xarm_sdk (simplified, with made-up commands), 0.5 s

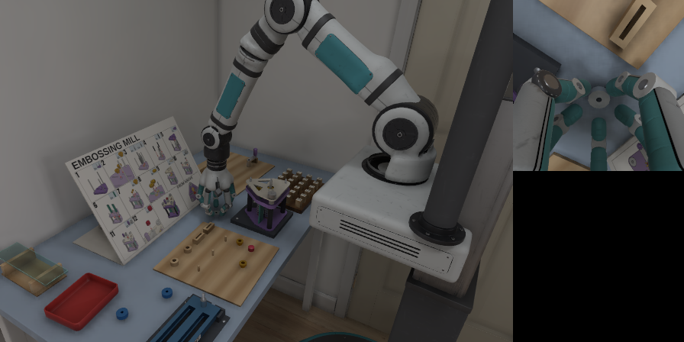R 555 29 32, 0 0 -100, 98 -21 0, 37, tips 0 -27 146, 25 -8 147, 16 22 146, -15 22 146, -25 -9 147. Base. Camera -65 792 686, 47 -75 -46, -83 -55 5
arm.set_servo_cartesian([555.0, 28.5, 31.9, 179.8, 0.1, 77.8])
arm.set_gripper_position(201)
arm.move_thumb(0.0, -26.9, 146.4)
arm.move_index(25.5, -8.3, 146.7)
arm.move_middle(15.8, 21.6, 146.1)
arm.move_ring(-15.2, 21.7, 146.3)
arm.move_little(-25.3, -8.5, 146.7)
base.move(0.0, 0.0, 0.0)

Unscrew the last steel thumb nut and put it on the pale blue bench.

arm.set_servo_cartesian([545.0, 26.4, 125.9, 180.3, 0.0, 65.6])
arm.set_gripper_position(212)
arm.move_thumb(0.0, -27.9, 146.3)
arm.move_index(25.6, -8.4, 146.6)
arm.move_middle(15.8, 22.5, 146.1)
arm.move_ring(-16.2, 22.7, 146.3)
arm.move_little(-26.3, -8.5, 146.7)
base.move(0.0, -0.1, 0.0)
